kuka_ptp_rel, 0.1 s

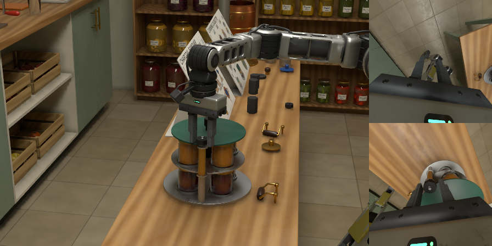R joints 95 13 -90 61 94 -93 2, 551 -71 183, 0 0 -100, 72 -69 0, 41. L joints 96 95 -65 125 -72 115 69, 268 390 273, 0 0 -100, 57 -82 0, 30. Torso joints 335. Base. Camera 829 1324 774, -15 -92 -36, -99 16 1

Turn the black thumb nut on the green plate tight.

R: PTP_REL {A1 -0.37, A2 -0.09, A3 0.74, A4 -0.24, A5 -0.56, A6 -0.46, A7 -11.81}
L: PTP_REL {A1 0.00, A2 -0.08, A3 0.01, A4 -0.06, A5 0.00, A6 0.04, A7 0.02}
